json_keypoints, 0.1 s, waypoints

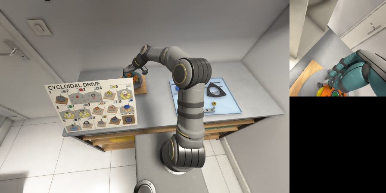R 521 196 140, 3 4 -100, 13 99 4, 4, tips 13 30 104, 20 44 104, 5 49 105. Base. Head -6 57. Camera 10 152 690, 55 -6 -83, -10 -99 0
{"arm": {"points": [517.8, 192.1, 259.5, 519.6, 184.4, 139.1, 522.7, 208.2, 140.1], "thumb": [12.9, 30.1, 104.2], "index": [19.8, 44.4, 104.3], "middle": [4.8, 49.0, 105.1]}, "base": [0.0, 0.0, 0.000], "head": [-0.103, 0.987]}

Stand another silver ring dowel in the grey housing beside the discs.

{"arm": {"points": [517.0, 194.7, 251.6, 519.0, 187.9, 131.4, 521.6, 207.7, 132.0], "thumb": [11.4, 34.1, 103.0], "index": [19.3, 43.6, 104.5], "middle": [4.7, 44.9, 103.2]}, "base": [0.0, 0.8, 0.000], "head": [-0.107, 0.987]}
